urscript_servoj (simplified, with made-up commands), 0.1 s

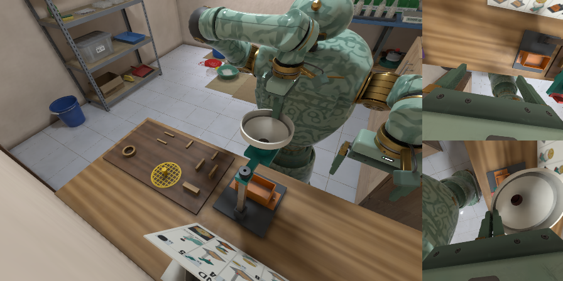R joints 144 10 -91 94 -90 114 -44, 409 19 343, 2 0 -100, 100 2 2, 4. L joints 149 51 -112 105 159 -119 91, 481 264 301, 0 0 -100, 0 -100 0, 110. Torso joints 195. Base. Camera 869 161 719, -52 -45 -72, -60 80 -7
right: servoj([2.5190, 0.1677, -1.5852, 1.6388, -1.5642, 1.9824, -0.7609])
right: rq_move(246)
left: servoj([2.5944, 0.8902, -1.9465, 1.8322, 2.7760, -2.0741, 1.5851])
left: rq_move(0)
set_torso([0.195])
set_base([0.000, 0.000, 0.0000])

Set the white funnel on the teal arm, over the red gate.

right: servoj([2.5057, 0.1669, -1.5864, 1.6525, -1.5704, 1.9661, -0.7419])
right: rq_move(253)
set_base([0.000, 0.000, -0.0001])
